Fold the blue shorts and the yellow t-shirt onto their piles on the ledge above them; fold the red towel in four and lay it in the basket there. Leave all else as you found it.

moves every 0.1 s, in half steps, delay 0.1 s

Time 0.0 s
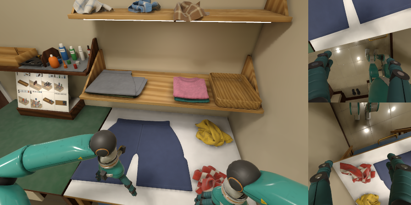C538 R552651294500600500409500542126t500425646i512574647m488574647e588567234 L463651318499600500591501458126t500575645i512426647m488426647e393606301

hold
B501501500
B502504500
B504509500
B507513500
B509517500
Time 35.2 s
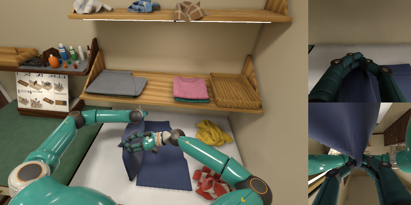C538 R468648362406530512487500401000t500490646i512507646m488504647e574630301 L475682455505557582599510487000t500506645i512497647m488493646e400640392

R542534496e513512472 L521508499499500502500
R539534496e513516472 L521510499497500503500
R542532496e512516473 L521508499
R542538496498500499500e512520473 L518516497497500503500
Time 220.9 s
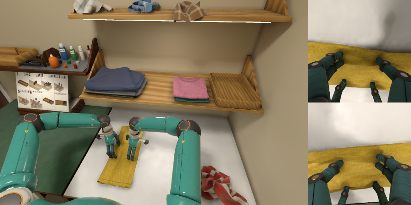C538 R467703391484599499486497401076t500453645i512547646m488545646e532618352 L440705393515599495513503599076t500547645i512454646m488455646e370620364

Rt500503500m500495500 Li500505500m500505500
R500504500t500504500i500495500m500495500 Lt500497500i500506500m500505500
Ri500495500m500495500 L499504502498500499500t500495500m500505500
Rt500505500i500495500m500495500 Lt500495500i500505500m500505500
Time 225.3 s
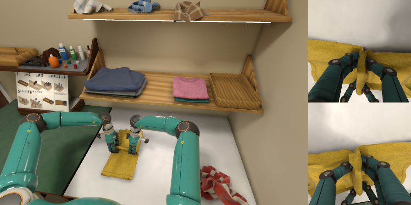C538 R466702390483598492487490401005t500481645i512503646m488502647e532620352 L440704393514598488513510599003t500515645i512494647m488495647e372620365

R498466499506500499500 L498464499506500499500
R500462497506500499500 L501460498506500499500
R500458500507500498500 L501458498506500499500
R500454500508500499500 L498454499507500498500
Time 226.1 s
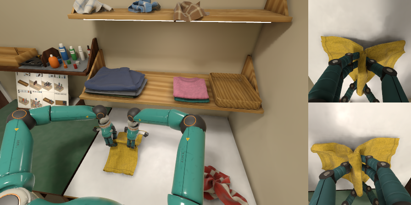C538 R467685390484599502487500401005t500481645i512503646m488502647e535608349 L440686393516599498513500599003t500515646i512494647m488495647e366611361

R501446496513500497500 L501446496511500499500
R499444494513500497500 L498446496511500499500
R498444496511500499500e504458480 L498444496513500497500
R500446497511500499500 L499446494513500497500
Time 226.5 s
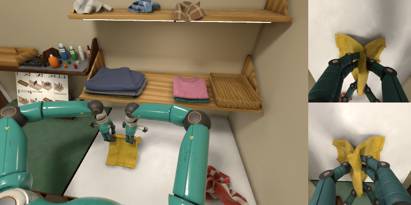C538 R466673389486598511487509401005t500481645i512503646m488501647e537600345 L440674392517598507513491599003t500515646i512495646m488495647e364604357

R498448496513500497500 L499448494511500499500
R499448494515500497500 L499448494514500499500
R499450494518500497500 L499450494517500498500
R499454494520500498500 L501454493518500497500m500522488
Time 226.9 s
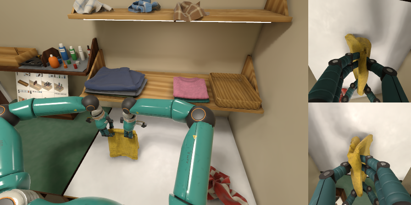C538 R466661388487597521487519403005t500481645i512503646m488501647e538591341 L440662391518597517513480597003t500515646i512495646m488496647e361599353

R501456493517500498500 L501456493518500497500
R502460494515500497500 L501460493515500497500e490478481
R502464494515500497500 L501464493514500499500
R501468496514500499500 L502468494514500499500
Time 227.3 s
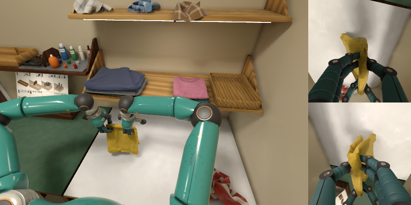C538 R467651387489594534487532406004t500481645i512503645m488501647e539585336 L440652390520593530512468594003t500515646i512495646m488496647e358595349

R501472496511500499500 L502472494513500497500
R500480497508500499500 L501482496
L498494499503500500500
R500500500
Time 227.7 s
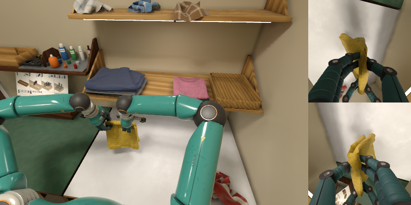C538 R467645387490590542488540409004t500481645i512503645m488501647e540581333 L440646389521590537512460591003t500515646i512495646m488496646e357592347

hold
hold
hold
hold
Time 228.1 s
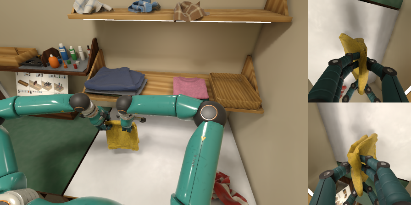C538 R467645387490590542488541409004t500481645i512503645m488501647e540581333 L440646389521590538512459590003t500515646i512495646m488496646e357592346

hold
hold
hold
hold
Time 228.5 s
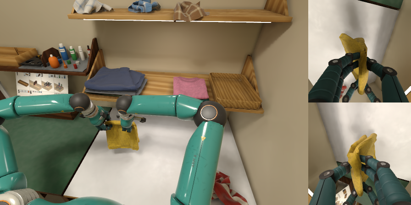C538 R467645387490590542488541409004t500481645i512503645m488501647e540581333 L440646389521590538512459590003t500515646i512495646m488496646e357592346

hold
hold
hold
hold
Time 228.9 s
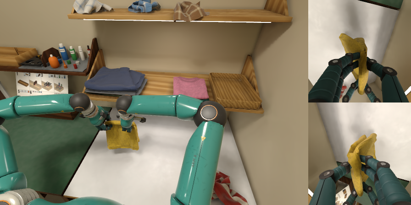C538 R467645387490590542488541409004t500481645i512503645m488501647e540581333 L440646389521590538512459591003t500515646i512495646m488496646e357592347

hold
hold
hold
hold
